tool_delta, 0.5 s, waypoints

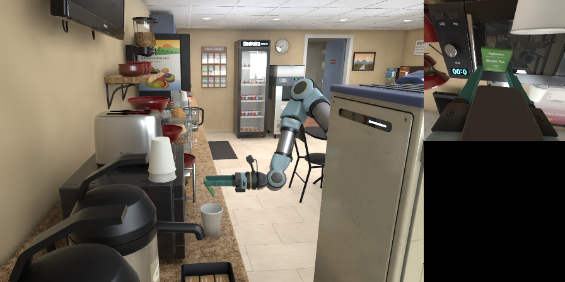R -13 416 1031, -100 3 5, -5 -9 -99, 54. Camera 1502, 0 25 97, 100 0 0

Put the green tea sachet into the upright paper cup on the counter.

R514567497464483492499
